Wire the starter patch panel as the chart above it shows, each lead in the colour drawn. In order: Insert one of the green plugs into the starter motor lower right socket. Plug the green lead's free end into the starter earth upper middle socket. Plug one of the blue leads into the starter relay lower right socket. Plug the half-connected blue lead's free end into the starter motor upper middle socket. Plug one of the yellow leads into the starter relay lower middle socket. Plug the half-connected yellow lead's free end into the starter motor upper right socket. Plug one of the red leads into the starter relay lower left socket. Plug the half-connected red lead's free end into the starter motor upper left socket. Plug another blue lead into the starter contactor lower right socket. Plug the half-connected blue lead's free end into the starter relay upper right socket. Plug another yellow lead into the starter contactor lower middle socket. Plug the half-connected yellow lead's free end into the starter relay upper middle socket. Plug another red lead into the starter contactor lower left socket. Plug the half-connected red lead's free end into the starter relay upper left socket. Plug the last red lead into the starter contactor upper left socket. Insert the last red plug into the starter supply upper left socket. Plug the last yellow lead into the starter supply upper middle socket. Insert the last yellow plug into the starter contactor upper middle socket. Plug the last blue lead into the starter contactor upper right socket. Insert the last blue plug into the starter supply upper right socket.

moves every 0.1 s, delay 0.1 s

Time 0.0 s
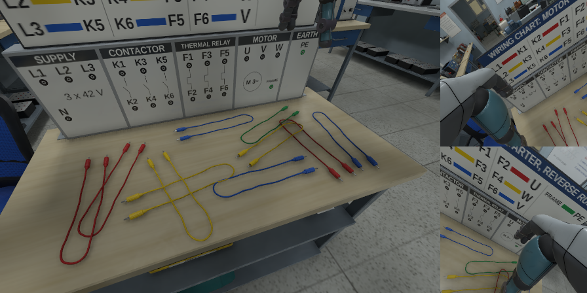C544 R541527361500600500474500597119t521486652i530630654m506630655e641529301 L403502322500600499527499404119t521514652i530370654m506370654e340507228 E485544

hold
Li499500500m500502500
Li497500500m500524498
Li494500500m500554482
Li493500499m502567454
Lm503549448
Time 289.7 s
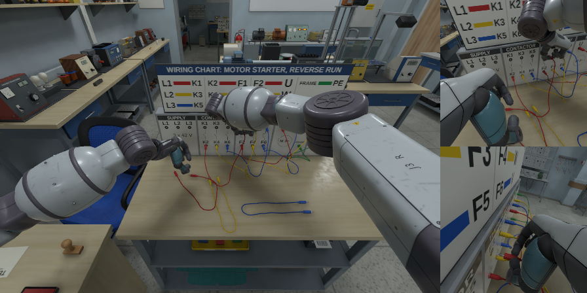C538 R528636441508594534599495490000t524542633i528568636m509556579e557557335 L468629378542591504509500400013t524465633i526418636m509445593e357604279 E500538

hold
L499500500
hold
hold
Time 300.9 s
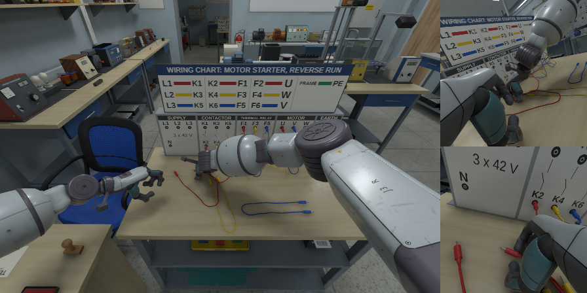C538 R469684422470595506522500598012t524536633i526582635m508554593e558574333 L431656369545588518448542426013t524465633i526418636m509445593e335590248 E500538

R501501508
R501501506
Rt500499501
hold
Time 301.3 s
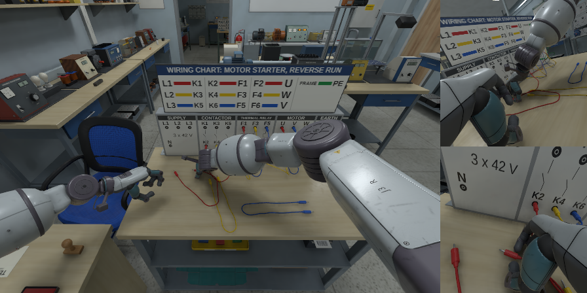C538 R469684424470595506522500598013t524535633i526582635m508555593e557574333 L431656369545588518448542426013t524465633i526418636m509445593e335590248 E500538

hold
R500501501
hold
hold
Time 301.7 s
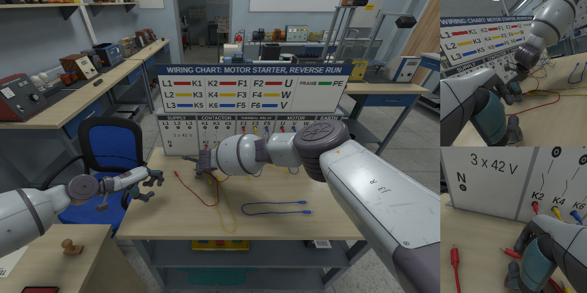C538 R469684424470595506522500598013t524535633i526582635m508555593e557574333 L431656369545588518448542426013t524465633i526418636m509445593e335590248 E500538

Rt500502500i500498500
Rt500505500i500495500
hold
Ri501495500
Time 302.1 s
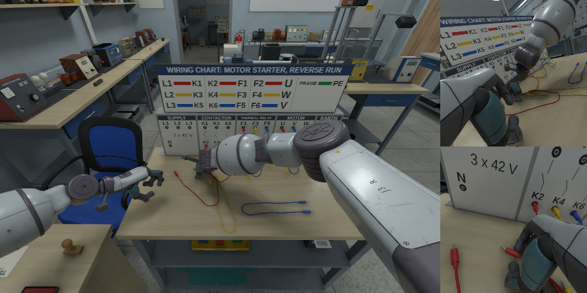C538 R469684424470595506522500598009t525537633i526579635m508555593e557574333 L431656369545588518448542426013t524465633i526418636m509445593e335590248 E500538

Ri501495500
Ri501495500
Rt499502500i500495500
Rt499503500i500495500
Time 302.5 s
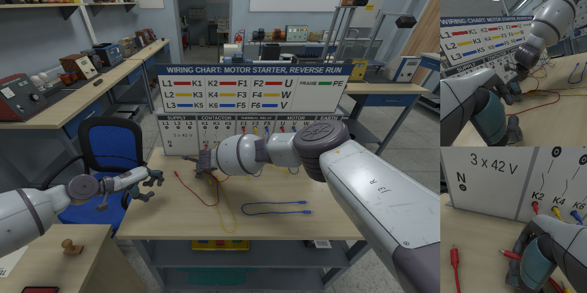C538 R469684424470595506522500598004t525540633i527573635m508555593e557574333 L431656369545588518448542426013t524465633i526418636m509445593e335590248 E500538

Rt499504500i500495500
Rt500499500i500499500
Rt501507497i501493496m500499498
Rt502513494i503487493m500499496
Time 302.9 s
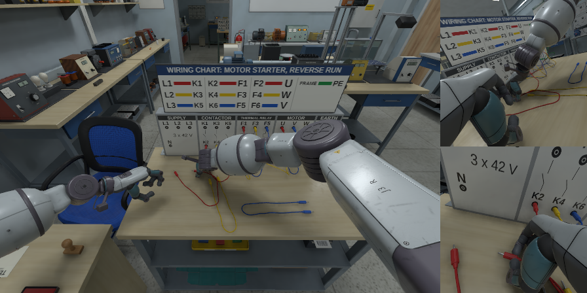C538 R469684424470595507522500598001t524541633i527570636m508555593e557574333 L431656369545588518448542426013t524465633i526418636m509445593e335590248 E500538

Rt502518492i503484491
Rm500500496
Ri501485491m501500496
Rt502517492m501500496
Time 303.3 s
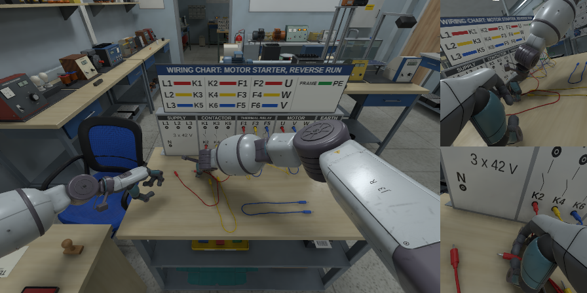C538 R469684424470595507522500598000t524543633i530568635m508554589e557574333 L431656369545588518448542426013t524465633i526418636m509445593e335590248 E500538

Ri500484491m500500496
R500499501m500500496
R501489501499501500500
R502477500498504500500t503516492i502485491m500500496
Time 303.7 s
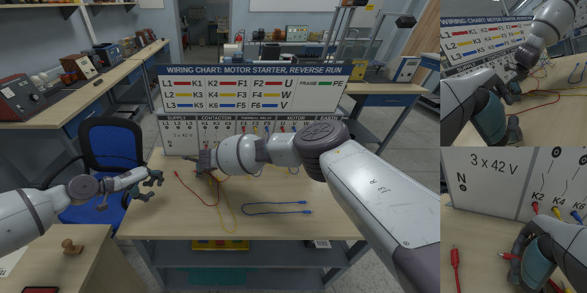C538 R469683424470595506522500598000t523543633i529568636m509554583e558573333 L431656369545588518448542426013t524465633i526418636m509445593e335590248 E500538

R504465501495513501500t503514494i502487493
R505463499492522502500t503513494i502488493m500501497
R505464499490528504500t503514494i502487493
R506468499489531505500t503516492i500485491m500502499e492483503
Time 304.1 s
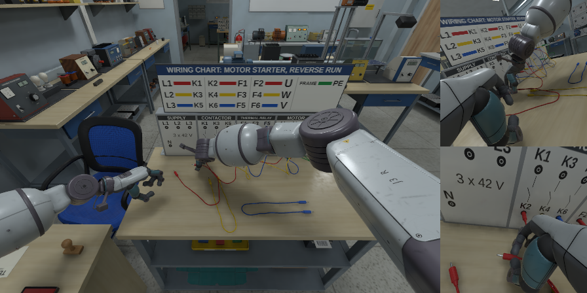C538 R471671424469595506539507592000t523543634i531568636m509554580e559566334 L431656369545588518448542426013t524465633i526418636m509445593e335590248 E500538

R506470499489531506500t503517491i502484490
R506468499490531506500t503518490i503483489
R507468499491532507500
R506469499492532509500t503518491
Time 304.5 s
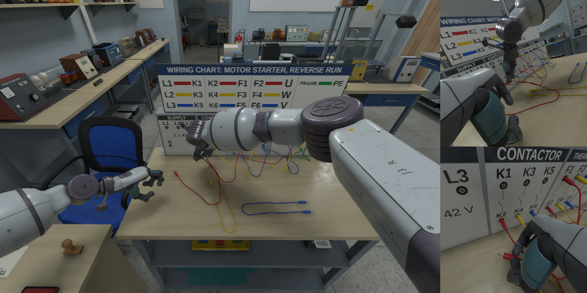C538 R474656423462592508576526560000t523543633i527568636m509556579e557559335 L431656369545587518448542426013t524465633i526418636m509445593e335590248 E500538

R506469500493531510500
R506469503494531510500
R506470509495531511500
R505474515497530511500
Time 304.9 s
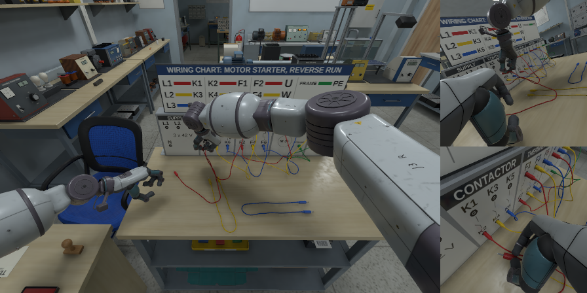C538 R476643425455587520589542518000t523543633i527568636m509556579e558556335 L431656369545587518448542426013t524465633i526418636m509445593e335590248 E500538

R504481526498524509500
R502488533499517506500
R501496531500509503500
R499500524
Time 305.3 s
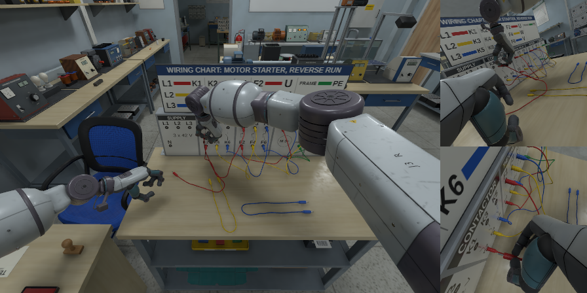C538 R477635434453582532585552491000t523543633i527568636m509556579e552556336 L431656369545588518448542426013t524465633i526418636m509445593e335590248 E500538

R500500513
R500499504
Rt503516492i503484490
Rt502512495i502488493m500500499
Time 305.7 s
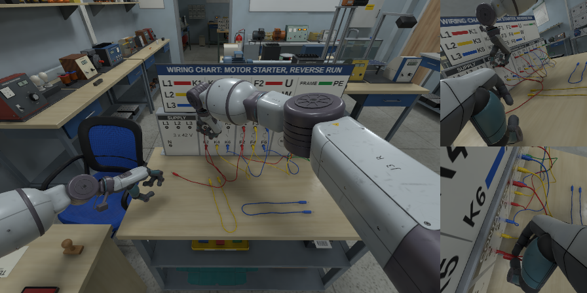C538 R477635441453582533584553489000t523543633i527568636m509556579e545558335 L431656369545588518448542426013t524465633i526418636m509445593e335590248 E500538

Rt502509496i502491495
Ri501491495
hold
Rm500500501
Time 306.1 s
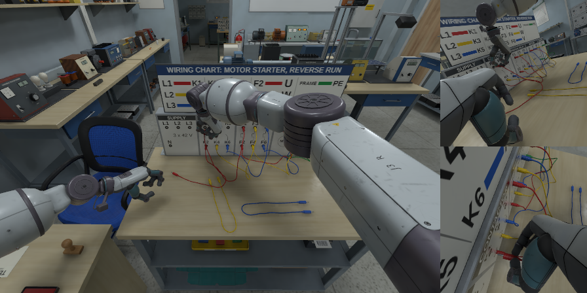C538 R477635441453582533584553489000t523543634i527568636m509556578e546558335 L431656369545588518448542426013t524465633i526418636m509445593e335590248 E500538

hold
hold
R500501503t502510495i502490494
R499501505499501500500
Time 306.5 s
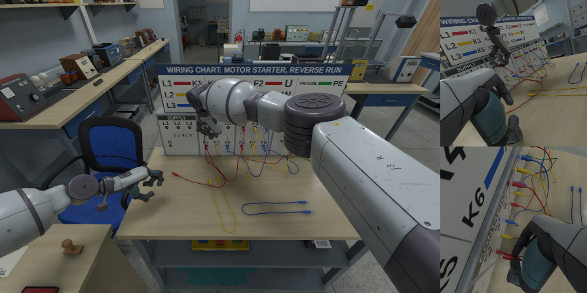C538 R477635441453582533584553490000t523543634i527568636m509556579e545558335 L431656369545588518448542426013t524465633i526418636m509445593e335590248 E500538

R499501506
R498501505499501500500
R499501505500502500500
R500500506
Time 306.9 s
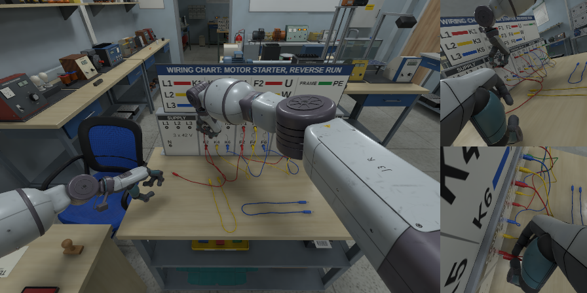C538 R477636443453582533584553487000t523543633i527568636m509556579e540559335 L431656369545588518448542426013t524465633i526418636m509445593e335590248 E500538

R500500506500501500500
R499500505
R500500506
R500499506
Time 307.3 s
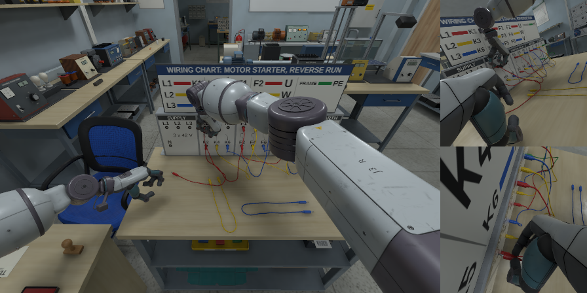C538 R477636446453582533584553486000t523543633i527568636m509556579e536560335 L431656369545588518448542426013t524465633i526418636m509445593e335590248 E500538

hold
R500500502t503513495i503488493
Rt503515493i503486491
Rt503517492i503484490
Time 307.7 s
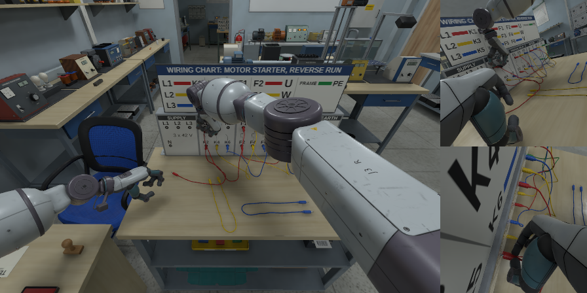C538 R477636447453582533584553486000t523544634i530568636m509556579e534560334 L431656369545588518448542426013t524465633i526418636m509445593e335590248 E500538

Rt503519490i502482488
Rt504522488i503479486
R501499501502501499500i505478485
R501498503503502499500t504519490i504481488m500500499
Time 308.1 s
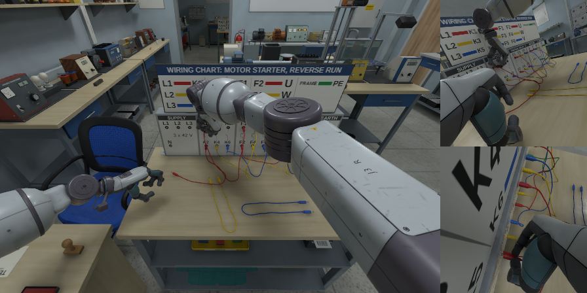C538 R477635447454582535584553487000t523544633i527569636m509556579e535560334 L431656369545587518448542426013t524465633i526418636m509445593e335590248 E500538

R501497504504503500500t504518490
R501498505504503500500t505520489i505480486
R501498507503502500500t505522487i505478484e499504500
R501499508502501499500m500500501e495507499
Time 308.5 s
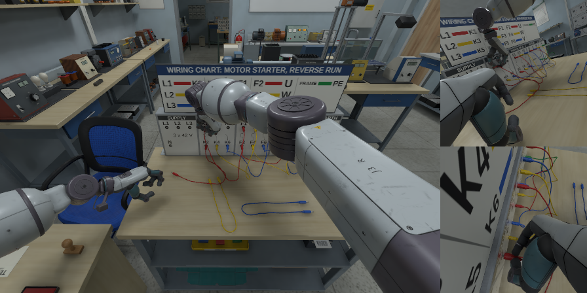C538 R477635448456580540584553486000t522544633i527569636m509556578e536560335 L431656369545587519448542426013t524465633i526418636m509445593e335590249 E500538

R501499508e493506499
R501499508e492504498
R502499509e490503498
R502498510e488501498
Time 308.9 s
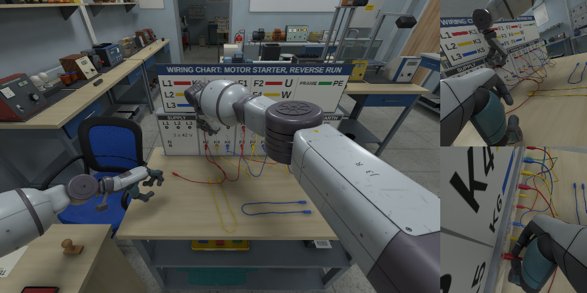C538 R477634449456580541584553486000t521544633i527569637m509556579e535562335 L431655369545587519448542426013t524465633i526418636m509445593e335590249 E500538

R502498511e486500497
R501501501e506499501
R501501499e509498501
hold
